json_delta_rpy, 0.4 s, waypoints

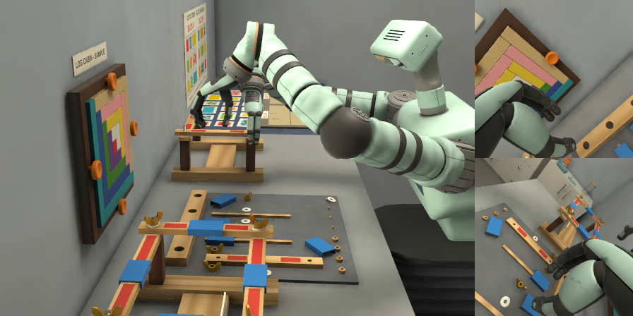R 534 39 225, 0 0 -100, 0 100 0, 35, tips 12 15 104, 17 63 105, 3 63 105. L 618 178 302, 0 -1 -100, -100 -3 0, 35, tips 13 -16 104, 17 -63 105, 4 -63 105. Base. Camera 478 1322 625, 7 -94 -33, -100 -8 0

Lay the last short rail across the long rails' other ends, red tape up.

{"right": {"position": {"x": 0.6, "y": 1.0, "z": -0.3}, "rotation": {"roll": -0.1, "pitch": 0.0, "yaw": 0.0}, "thumb": {"thumb_x": 0.1, "thumb_y": -0.7, "thumb_z": 0.1}, "index": {"index_x": 0.0, "index_y": 0.1, "index_z": 0.0}, "middle": {"middle_x": 0.0, "middle_y": 0.1, "middle_z": 0.0}}, "left": {"position": {"x": 0.5, "y": 1.2, "z": -0.6}, "rotation": {"roll": -0.1, "pitch": 0.0, "yaw": 0.0}, "thumb": {"thumb_x": -0.1, "thumb_y": -0.1, "thumb_z": 0.0}, "index": {"index_x": 0.0, "index_y": -0.1, "index_z": 0.0}}, "base": {"forward": -15.8, "left": 110.7, "turn_left": -0.2}}
